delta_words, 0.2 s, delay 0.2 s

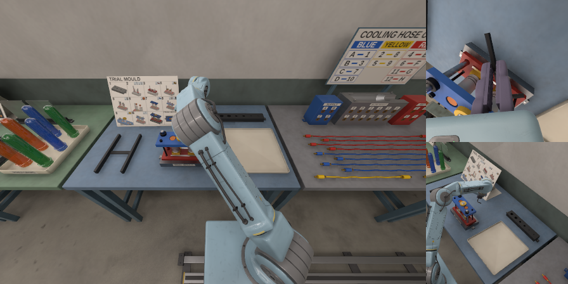R -143 463 603, -44 90 4, 70 31 64, 6. Base. Head 0 47. Camera 617, 0 73 68, 100 0 0

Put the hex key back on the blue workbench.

R left 19 down 97 away 21 tipaway 16 ccw 12 tipright 6 close 6 B500500500 E499500
